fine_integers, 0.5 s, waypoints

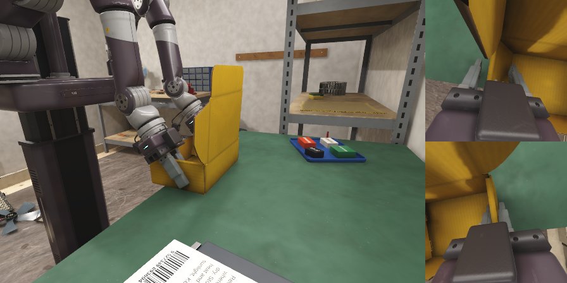R 521 -110 888, 58 1 -82, 2 -100 0, 14. L 513 106 907, 60 10 -79, 3 -99 -11, 61. Base. Camera 796 -506 1126, -43 85 -29, 90 44 -2
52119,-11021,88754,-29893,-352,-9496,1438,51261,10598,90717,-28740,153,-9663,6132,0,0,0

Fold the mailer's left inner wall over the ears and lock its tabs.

52260,-10978,88683,-29780,-311,-9796,2428,51152,12549,90058,-28477,285,-9296,2414,0,2,0
